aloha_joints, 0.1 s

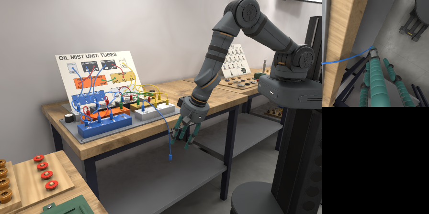R joints -68 49 52 110 -77 20 150, 537 196 755, 28 -21 -94, -90 -40 -18, 55. Torso joints 715. Base. Camera 566 995 1184, 6 -94 -33, -100 -7 0
[-1.179, 0.853, 0.904, 1.928, -1.344, 0.355, 2.621, 0.43, 0.715, 0.000, 0.000, 0.000]

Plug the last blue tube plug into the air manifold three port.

[-1.337, 1.072, 1.060, 1.765, -1.422, 0.331, 2.654, 0.43, 0.713, 0.000, 0.000, 0.000]
